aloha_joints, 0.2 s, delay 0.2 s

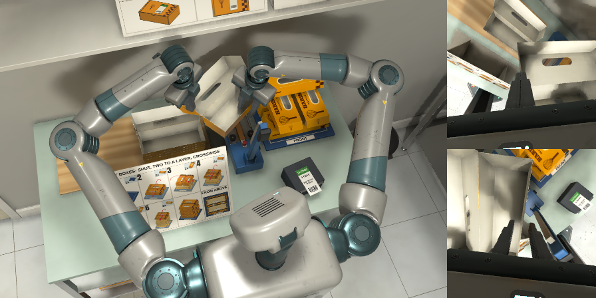R joints 106 33 -88 108 -79 92 129, 574 -114 380, 9 5 -99, -80 -59 -10, 34. L joints 98 26 -73 99 97 -100 119, 604 63 416, 10 -13 -99, 68 -71 16, 0. Torso joints 849. Base. Camera -165 203 1578, 45 -15 -88, -26 -97 3
[1.713, 0.447, -1.278, 1.728, 1.687, -1.745, 2.076, 0.00, 1.846, 0.570, -1.538, 1.880, -1.372, 1.600, 2.256, 0.26, 0.849, 0.000, 0.000, 0.000]

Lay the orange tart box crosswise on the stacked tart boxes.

[1.712, 0.448, -1.277, 1.728, 1.687, -1.744, 2.076, 0.00, 1.845, 0.569, -1.538, 1.878, -1.371, 1.600, 2.255, 0.00, 0.849, 0.000, 0.000, 0.000]
